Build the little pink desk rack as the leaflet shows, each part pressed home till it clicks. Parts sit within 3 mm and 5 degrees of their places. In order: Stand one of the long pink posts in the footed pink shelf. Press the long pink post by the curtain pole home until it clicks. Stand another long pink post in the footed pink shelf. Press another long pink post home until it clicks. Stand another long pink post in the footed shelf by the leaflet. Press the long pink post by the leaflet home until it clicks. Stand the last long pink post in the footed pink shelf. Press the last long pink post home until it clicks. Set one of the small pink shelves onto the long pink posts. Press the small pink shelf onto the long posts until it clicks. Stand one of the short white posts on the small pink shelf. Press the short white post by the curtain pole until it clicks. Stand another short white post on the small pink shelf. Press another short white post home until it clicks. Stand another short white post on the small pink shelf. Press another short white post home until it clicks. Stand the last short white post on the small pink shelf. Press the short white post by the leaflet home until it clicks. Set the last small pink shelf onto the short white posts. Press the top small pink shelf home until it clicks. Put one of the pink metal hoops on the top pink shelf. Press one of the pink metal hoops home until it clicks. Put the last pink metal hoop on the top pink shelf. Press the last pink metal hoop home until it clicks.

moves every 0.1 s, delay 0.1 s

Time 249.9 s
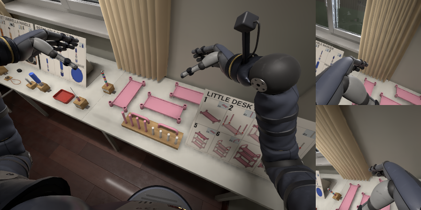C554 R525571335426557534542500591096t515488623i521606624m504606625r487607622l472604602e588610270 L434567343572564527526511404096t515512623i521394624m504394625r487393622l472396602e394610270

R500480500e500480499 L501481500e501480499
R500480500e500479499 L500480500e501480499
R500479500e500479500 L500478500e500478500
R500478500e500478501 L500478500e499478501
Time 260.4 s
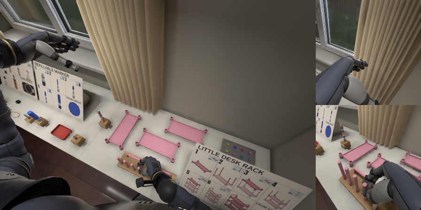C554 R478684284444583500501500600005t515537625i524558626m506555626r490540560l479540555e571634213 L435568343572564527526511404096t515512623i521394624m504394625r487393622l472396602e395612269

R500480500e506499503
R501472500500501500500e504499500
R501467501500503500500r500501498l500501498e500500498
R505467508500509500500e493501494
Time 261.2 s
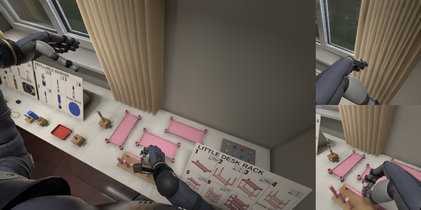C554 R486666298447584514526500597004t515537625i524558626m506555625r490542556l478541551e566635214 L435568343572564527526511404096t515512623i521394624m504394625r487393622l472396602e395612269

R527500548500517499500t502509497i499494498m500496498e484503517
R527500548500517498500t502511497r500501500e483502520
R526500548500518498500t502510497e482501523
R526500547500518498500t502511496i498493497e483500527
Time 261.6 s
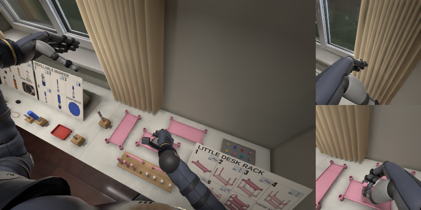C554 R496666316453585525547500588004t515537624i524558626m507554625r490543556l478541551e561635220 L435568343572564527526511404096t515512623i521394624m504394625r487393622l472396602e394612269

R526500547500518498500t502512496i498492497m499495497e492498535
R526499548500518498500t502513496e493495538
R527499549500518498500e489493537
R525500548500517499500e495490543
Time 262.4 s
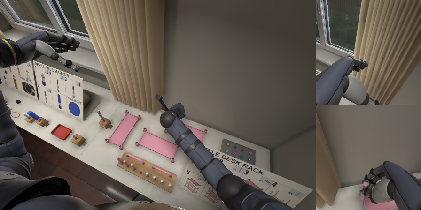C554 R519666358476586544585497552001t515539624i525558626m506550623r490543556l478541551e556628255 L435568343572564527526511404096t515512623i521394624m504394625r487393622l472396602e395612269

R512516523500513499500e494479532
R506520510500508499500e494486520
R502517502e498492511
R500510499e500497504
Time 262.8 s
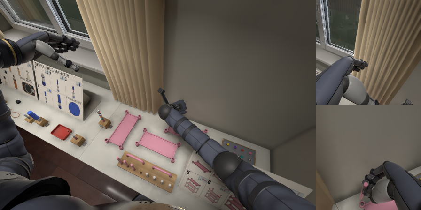C554 R524673367485587547593496538000t514539624i524558626m506550623r490543556l478541551e555619270 L435569343572564527526511404096t515512623i521394624m504394625r487393622l472396602e395612269

hold
R500500500
Ri498489496m501502501
hold
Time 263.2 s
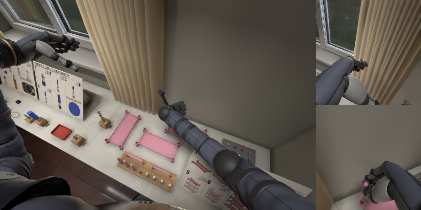C554 R524675367485587547592496538000t514539624i524558626m506550623r490543556l478541551e555618271 L435569343572564527526511404096t515512623i521394624m504394625r487393622l472396602e394612269

R498501499497500500500
R497501499495500500500e498494507
R497501499494500500500e499492509
R499502499495500500500
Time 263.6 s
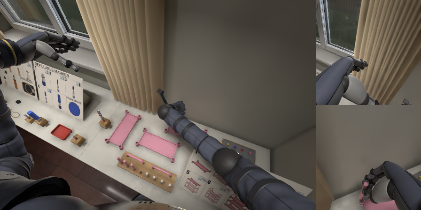C554 R523675367484589543592498538001t515539624i524558626m506550623r490543556l478541551e554617272 L435569343572564527526511404096t515512623i521394624m504394625r487393622l472396602e395612269

R499501499497500500500
Rm500503502
R500500500
hold
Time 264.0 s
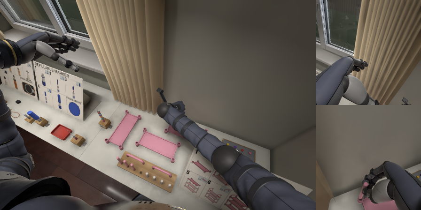C554 R523676366485591540592499538001t515539624i524558626m506550624r490543556l478541551e554616274 L435569343572564527526511404096t515512623i521394624m504394625r487393622l472396602e395612269

hold
R499501500498500500500e501496505
R499502500496500499500e500493508
R500504500497500499500e499494507
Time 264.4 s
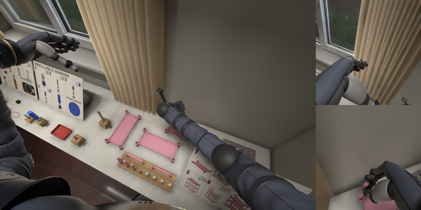C554 R523676366485592537592500538001t514539624i524558626m506551624r490543556l478541551e553614276 L435568343572564527526511404096t515512623i521394624m504394625r487393622l472396602e395612269

R500506500e499496504
R500509500e498497503
R500509500e497497503
R500506499
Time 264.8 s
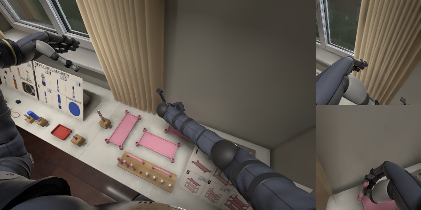C554 R523680366485592536592500538000t514539624i524558626m506550624r490543556l478541551e553613277 L435568343572564527526511404096t515512623i521394624m504394625r487393622l472396602e395612269

R501502500
Rt504512496i497488496
hold
Rt503509497i498491497m500502501
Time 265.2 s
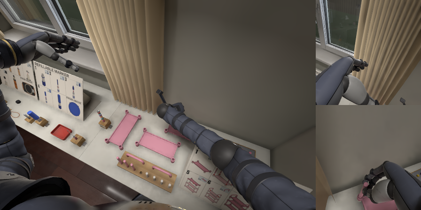C554 R523681366485592536592500538001t515539624i524559626m506550624r490543556l478541551e552613277 L435569343572564527526511404096t515512623i521394624m504394625r487393622l472396602e395612269

Rt501503499i500497499m500501500
Rt500499500i500501500
Rt500498500i500502500m500502500e502498503
Rt500497500i500503500m500504500
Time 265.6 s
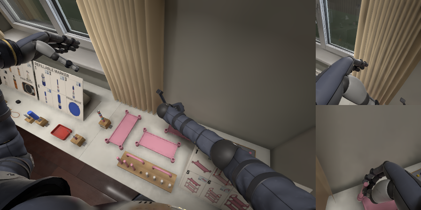C554 R523681366485592536592500538004t514537624i524561626m506551624r490543556l478541551e553612278 L435569343572564527526511404096t515512623i521394624m504394625r487393622l472396602e395612269

Rt500496500i500504500m500505501
Rt500491500i499508499m500512501r500498503l500499504
Rt501492500i499505499m500511501r500497504l500499503
Ri500502499m500509501r500499505l501498506
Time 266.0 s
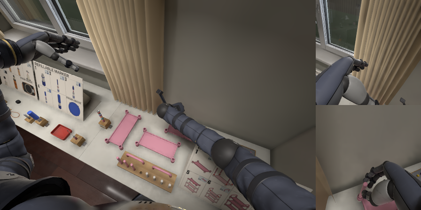C554 R523681366485592536592500538017t514531624i524566626m506560624r490542558l478541553e553612278 L435568343572564527526511404096t515512623i521394624m504394625r487393622l472396602e395612269

Rr500499503l500500503
Ri500499500l500500503
Rr500500502l500500502
Rr500500502e502497503
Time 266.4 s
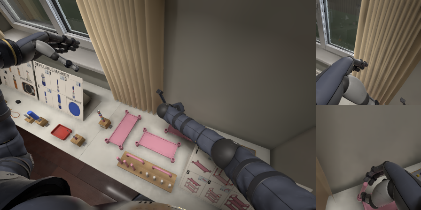C554 R523681366485592536592500538024t515528624i524566625m506566625r490540562l478540557e553612278 L435568343572564527526511404096t515512623i521394624m504394625r487393622l472396602e395612269

Rr500500502
Rr500500502l501500501
R500496499499503501500r500500502e501495505
R500492499498507502500r500500502e500492508
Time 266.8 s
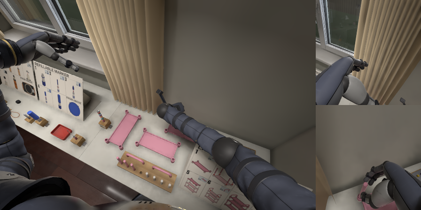C554 R523680366485592536593500536024t515528624i524566625m506566625r490540565l479540559e554611280 L435569343572564527526511404096t515512623i521394624m504394625r487393622l472396602e395612269

R500487500497511503500l500499501e497489510
R500484500496513504500e495486512
R503485501495515505500e495483514
R508489502495517505500e495482514
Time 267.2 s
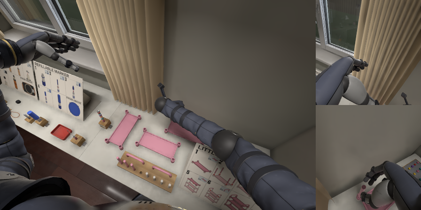C554 R523674366487593534598508518024t515528624i524566625m506566625r490540566l478539560e552605285 L435569343572564527526511404096t515512623i521394624m504394625r487393622l472396602e395612269

R511494502496516505500e495484512
R511499502497512504500e495487509
R509504501497508502500e493491506
R505508501498505501500e491494502
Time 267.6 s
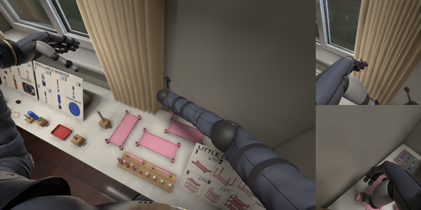C554 R528674367488594531599513499024t515528624i524566625m506566625r490540566l478539560e550600289 L435569343572564527526511404096t515512623i521394624m504394625r487393622l472396602e395612269

R502509501
R500510500
R500510499
R501513498
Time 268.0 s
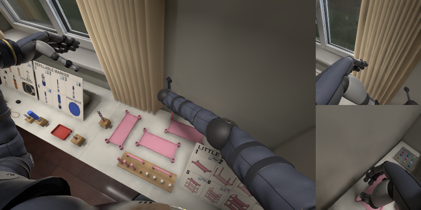C554 R528676368487594532599514497024t518527624i524566625m506566625r490540566l478539560e546599289 L435568343572564527526511404096t515512623i521394624m504394625r487393622l472396602e395612270

Rt497500500
Rt495500501
hold
Rt494500501
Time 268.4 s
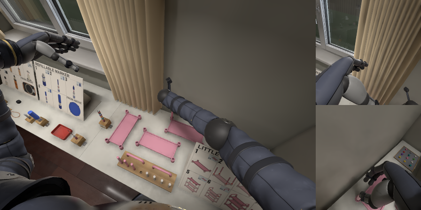C554 R528676369487594532599515498024t518528624i524566625m506566625r490540566l478539560e546599290 L435568343572564527526511404096t515512623i521394624m504394625r487393622l472396602e395612270

R502512498t493499500
R502509498
R502500498499499499500t493499500
R501489498499497499500
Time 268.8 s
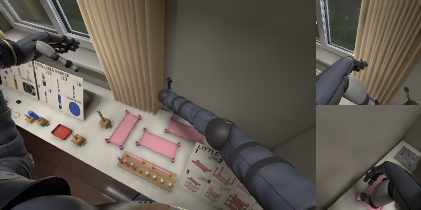C554 R528676368486594532599515498023t516528624i524566625m506566625r490540566l478539560e547599290 L435568343572564527526511404096t515512623i521394624m504394625r487393622l472396602e395612270

R499477497501494498500t498499500e529497504
R497468492502490498500t503500500
R495469484503486499500
R490475478503483500500
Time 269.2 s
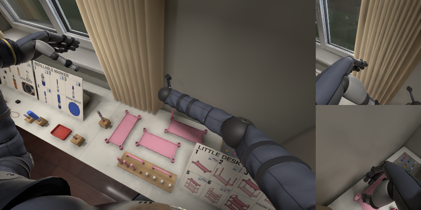C554 R527666365485594532599513509024t513527624i524566625m506566625r490540566l478539560e559598289 L435568343572564527526511404096t515512623i521394624m504394625r487393622l472396602e394612269

R484486471503482500500
R479495466503482500500e523505491
R475499463504482500500e518505491
R474499462504482500500e514506491
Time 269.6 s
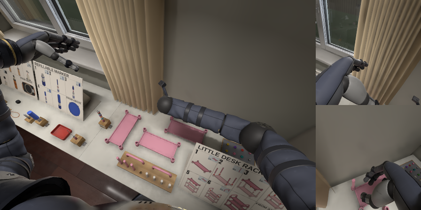C554 R518661350476592532592511539024t514527624i524566625m506566625r490540566l478539560e574601285 L435569343572564527526511404096t515512623i521394624m504394625r487393622l472396602e395612269

R474500461503482500500e511507491
R474501462503482501500e509506493
R475501462503482501500e507505494
R475501461503482501500e505505494
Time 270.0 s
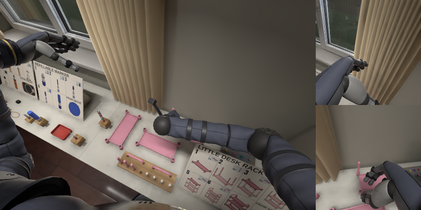C554 R508660335468590529580509559024t514527624i524566625m506566625r490540566l478539560e578603283 L435568343572564527526511404096t515512623i521394624m504394625r487393622l472396602e395612269

R475500461504482501500e504505494
R475501462504483502500e502505495
R475500462503483502500e501504496
R475500462503482502500e499504497
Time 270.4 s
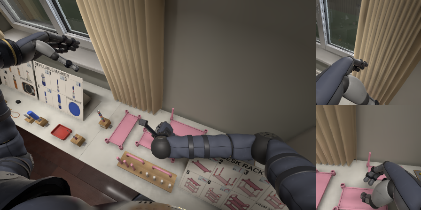C554 R495660316458588524559506581024t514527624i524566625m506566625r490540566l478539560e579605280 L435568343572564527526511404096t515512623i521394624m504394625r487393622l472396602e395612269

R476501462503482502500e498504497
R476502463502482502500e497504497
R478504465502482502500e497504498
R480508468503482503500e499506495
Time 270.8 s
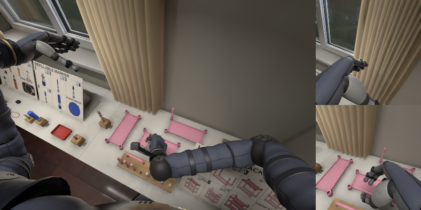C554 R485661302451586516538504592024t514527624i524566625m506566625r490540566l478539560e578607279 L435569343572564527526511404096t515512623i521394624m504394625r487393622l472396602e395612269

R482514473503482503500e502509491
R486519479502483503500e506512486
R491522486502484503500e508511485
R495522491502487502500
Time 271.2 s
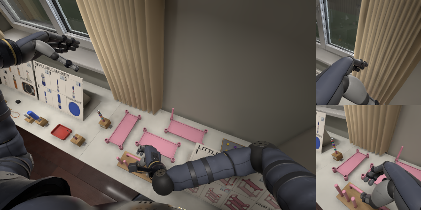C554 R478668290445583505510501599024t514527624i524566625m506566625r490540566l478539560e580612274 L435568343572564527526511404096t515512623i521394624m504394625r487393622l472396602e395612269

R497517495501491501500
R499511497500494501500
R500505499
hold
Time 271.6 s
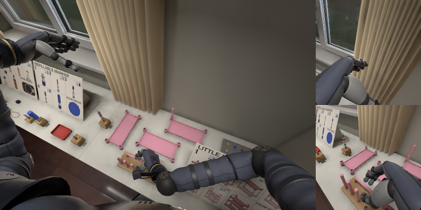C554 R477674288443582500500500600024t514527624i524566625m506566625r490540566l478539560e580612273 L435568343572564527526511404096t515512623i521394624m504394625r487393622l472396602e395612269

hold
hold
R495508500
R489515500e488511491
R486518499e487516486
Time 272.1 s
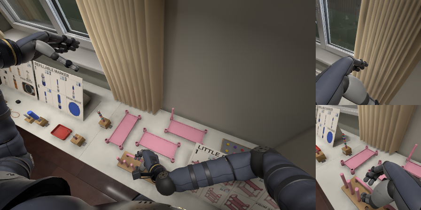C554 R475676288443582500501500600024t514527624i524566625m506566625r490540566l478539560e580613272 L435568343572564527526511404096t515512623i521394624m504394625r487393622l472396602e394612269

R487518499
R489517499
R491513500
R495508500
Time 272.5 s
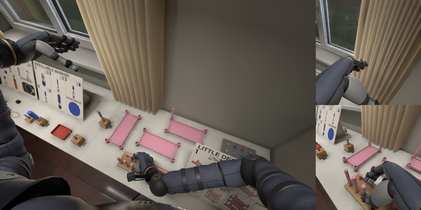C554 R470684288443582500500500600024t514527624i524566625m506566625r490540566l478539560e573619267 L435568343572564527526511404096t515512623i521394624m504394625r487393622l472396602e395612269

hold
hold
Rt501505500i500496500m500496500
Rt501506500i500495500m500495500
Ri500495500m500495500
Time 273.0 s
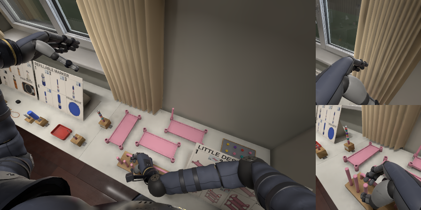C554 R469685288443582500501500600020t515529624i524564625m506564625r490540566l478539560e572619267 L435568343572564527526511404096t515512623i521394624m504394625r487393622l472396602e394612269

Rt500505500i500495500m500495500
Rt500504500i500495500m500495500
Rt500504500i500495500m500495500
Rt500505500i500494500m500495500
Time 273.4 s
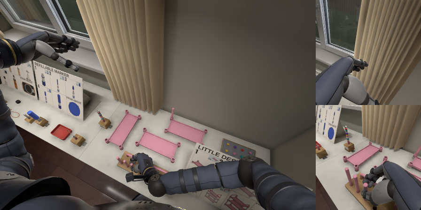C554 R469685288443582500501500600008t515535625i524558626m506558626r490540566l478539560e572619267 L435568343572564527526511404096t515512623i521394624m504394625r487393622l472396602e395612269

Rt500500499i500499500m500495500
Rt500502499i499498499m500499499
Rt501508497i499496498m500498498r500500499l500500499
Rt501514496i499494498m500497497r500500497l501500497
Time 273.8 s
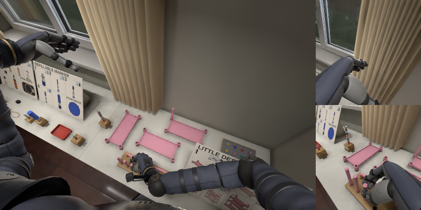C554 R469685288443582500501500600007t515534625i524557626m506555626r490540566l478539560e572619267 L435568343572564527526511404096t515512623i521394624m504394625r487393622l472396602e395612269

Rt501512497m500496498
Rr500500497l501501497
Rm500494497r500500497l501501497
Ri498494498
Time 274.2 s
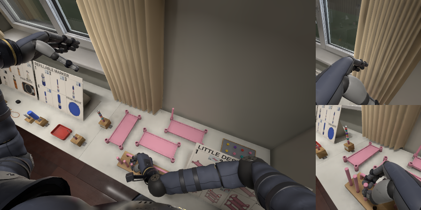C554 R469685288443582500501500600005t514537624i524557626m506556625r490540563l479539557e572619267 L435568343572564527526511404096t515512623i521394624m504394625r487393622l472396602e395612269

Rt502510497r500500497l500500498
Rl500500498
R500498500t502511497i499493498r500501497l500500498
R500490500m499493497l500501498
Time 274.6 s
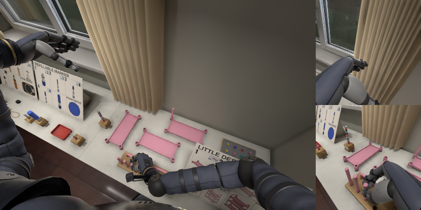C554 R469685288443582500501500600005t515537624i524557626m507556625r490540559l479540554e572619267 L435568343572564527526511404096t515512623i521394624m504394625r487393622l472396602e395612269

R500480500r500501498
R500472500t503512496r500501498l500501499e505491510
R501467500l500501499e505488513
R502460501500501499500r499501499e506487513
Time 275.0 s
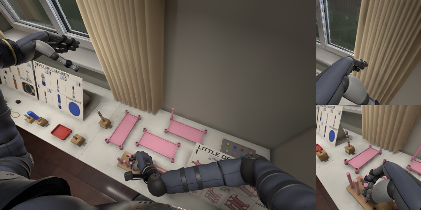C554 R469675288443582500501500600004t515537625i524556626m506556625r490541557l478541552e574616271 L435568343572564527526511404096t515512623i521394624m504394625r487393622l472396602e395612269

R505454503500502499500i498493497r499502499e507487513
R514454507500507500500t502513496e511489510
R524459511500512500500e514491505
R532472515500516499500e516495498
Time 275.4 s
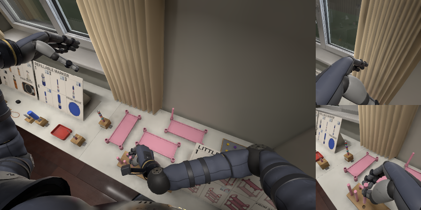C554 R472658290444583503506500600004t515537624i524556626m506556625r490543556l478541551e578612274 L435568343572564527526511404096t515512623i521394624m504394625r487393622l472396602e395612269

R536486518500518499500e517498493
R537495519500519499500e517501490
R537498520500519499500e515501490
R536498520501520499500e513500492
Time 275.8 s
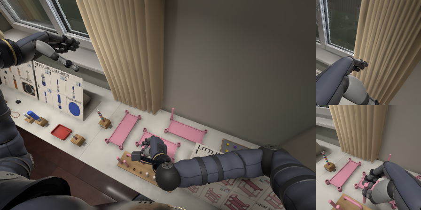C554 R489650299448583518534500594004t515537624i524556626m506556625r490543556l478541551e586611271 L434568343572564527526511404096t515512623i521394624m504394625r487393622l472396602e395612269

R536497521501520499500e511500493
R536496523500519499500e511499494
R536496523500519499500e510499495
R537497522500520499500e509498496
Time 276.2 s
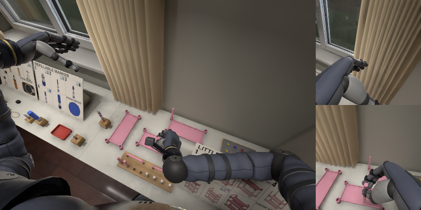C554 R505649309457584533559499581004t515537624i524556626m506556625r490543556l478541551e591610268 L435569343572564527526511404096t515512623i521394624m504394625r487393622l472396602e395612269

R537498521500520499500e508498496
R538498521500519499500e508498496
R538499521500519499500e508498497
R539500521500519499500e507498497
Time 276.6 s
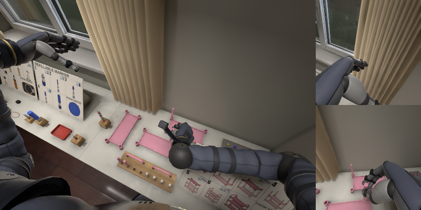C554 R522648318469584543580499560004t515537624i524556626m506556625r490543556l478541551e595609267 L435568343572564527526511404096t515512623i521394624m504394625r487393622l472396602e395612269

R538500520500519499500e505498498
R539500519499520499500e504498498
R538501518499520499500e503498499
R538503516500519499500e502499499
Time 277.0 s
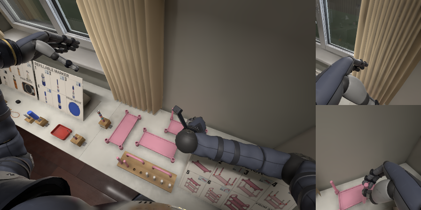C554 R537648326481585549592498538004t515537624i524556626m506556625r490543556l478541551e597609266 L435568343572564527526511404096t515512623i521394624m504394625r487393622l472396602e394612269

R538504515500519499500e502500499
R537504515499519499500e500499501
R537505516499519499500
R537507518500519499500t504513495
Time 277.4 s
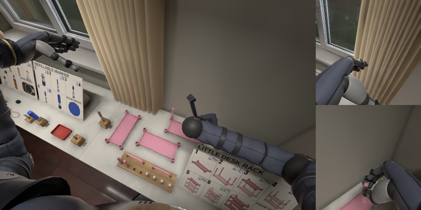C554 R556650334499586551600497507004t515537624i524556626m506556625r490543556l478541551e598608266 L435568343572564527526511404096t515512623i521394624m504394625r487393622l472396602e395612269

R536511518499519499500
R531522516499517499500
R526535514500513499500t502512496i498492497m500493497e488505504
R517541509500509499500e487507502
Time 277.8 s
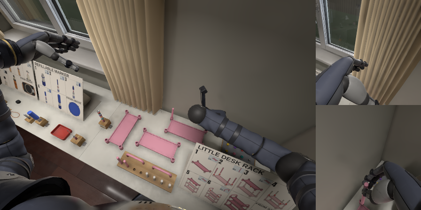C554 R570656341512586549598496483004t516537624i524557626m506555625r490543556l478541551e595609267 L435569343572564527526511404096t515512623i521394624m504394625r487393622l472396602e395612269

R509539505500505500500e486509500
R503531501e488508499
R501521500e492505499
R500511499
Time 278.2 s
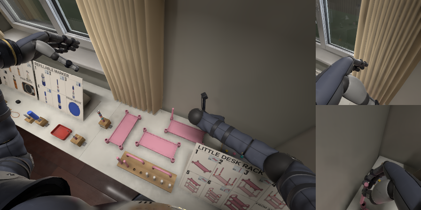C554 R575672344517586548596496474004t516537624i524557626m506555625r490543556l478541551e590612267 L435569343572564527526511404096t515512623i521394624m504394625r487393622l472396602e395612269

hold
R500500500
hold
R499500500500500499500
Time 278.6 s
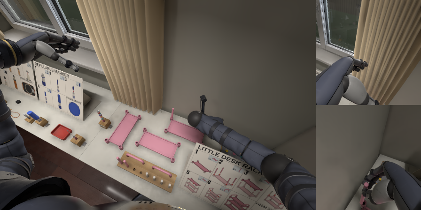C554 R575675344517586548596496474004t516537624i524557626m506555625r490543556l478541551e589613267 L435569343572564527526511404096t515512623i521394624m504394625r487393622l472396602e395612269

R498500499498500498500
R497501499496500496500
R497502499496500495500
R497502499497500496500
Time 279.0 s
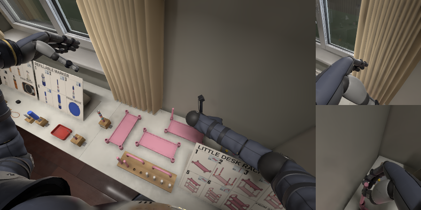C554 R574675343520587545596491474004t516537624i524557626m506555625r490543556l478541551e587613268 L435569343572564527526511404096t515512623i521394624m504394625r487393622l472396602e395612269

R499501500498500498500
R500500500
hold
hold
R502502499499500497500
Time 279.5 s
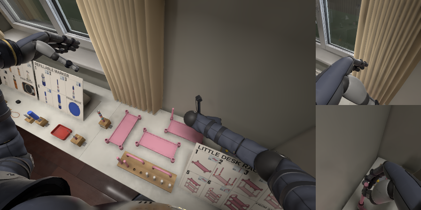C554 R574676343523588542596487475004t516537624i524557626m506555625r490543556l478541551e585613269 L435569343572564527526511404096t515512623i521394624m504394625r487393622l472396602e395612269

R503504499499500495500
R503506499
R501508499t501512496m499493496
R500510499
